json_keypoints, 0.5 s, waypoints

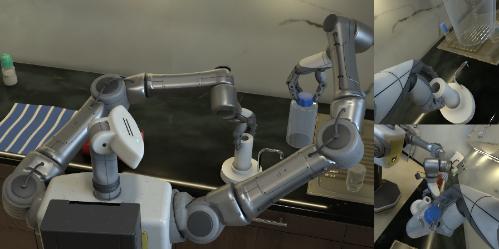R 459 -520 342, 0 0 -100, 26 97 0, 38, tips 14 25 134, 26 79 135, 6 79 135, -11 72 131. L 496 -349 141, 0 0 -100, -88 48 0, 47, tips 14 -20 134, 26 -84 136, 7 -83 135, -11 -76 132. Base. Camera -1006 -273 1271, 81 6 -58, 7 -100 0
{"right": {"points": [458.8, -520.3, 462.5, 451.2, -548.1, 342.4, 466.5, -491.9, 342.6], "thumb": [14.3, 24.5, 133.8], "index": [25.8, 79.4, 135.3], "middle": [6.4, 78.5, 135.0], "ring": [-11.1, 72.5, 131.4]}, "left": {"points": [495.9, -348.5, 261.4, 466.2, -332.4, 141.4, 525.0, -364.9, 141.3], "thumb": [13.5, -19.9, 134.0], "index": [25.5, -83.5, 135.6], "middle": [6.8, -82.9, 135.4], "ring": [-11.1, -76.0, 131.5]}, "base": [0.0, 0.0, 0.000]}

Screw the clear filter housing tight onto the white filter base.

{"right": {"points": [459.2, -520.4, 462.9, 453.5, -541.1, 342.9, 464.9, -499.1, 342.9], "thumb": [14.3, 67.6, 116.8], "index": [22.3, 50.5, 125.5], "middle": [6.1, 63.0, 130.0]}, "left": {"points": [495.4, -349.5, 263.2, 463.2, -331.8, 143.3, 526.9, -367.1, 143.1], "thumb": [13.2, -16.7, 133.9], "index": [25.8, -88.2, 135.6], "middle": [6.7, -87.4, 135.5], "ring": [-11.1, -80.8, 131.6]}}
